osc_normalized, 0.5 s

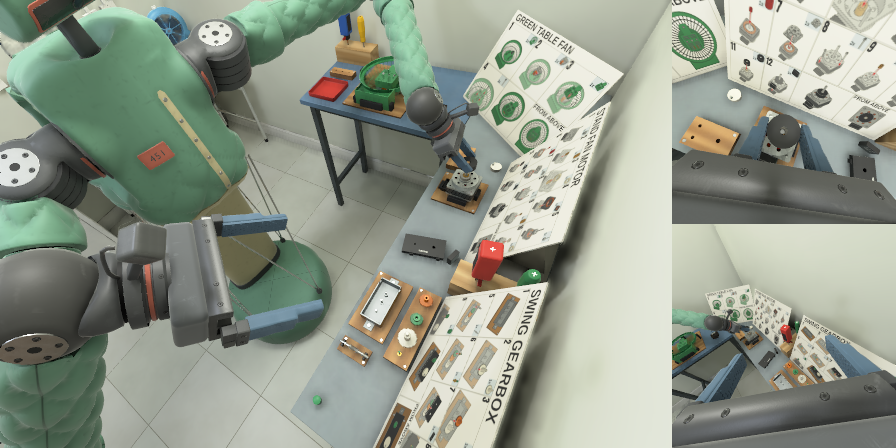R 694 -61 524, 38 79 -48, 90 -43 0, 110. L 641 522 140, 58 21 -79, 34 -94 -1, 42. Camera 880 -112 824, -49 32 -81, 73 65 -18

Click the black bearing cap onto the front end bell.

[0.002, 0.000, -0.001, 0.000, 0.000, 0.000, -1.00, -0.001, 0.002, -0.251, 0.000, 0.000, 0.000, 0.39]
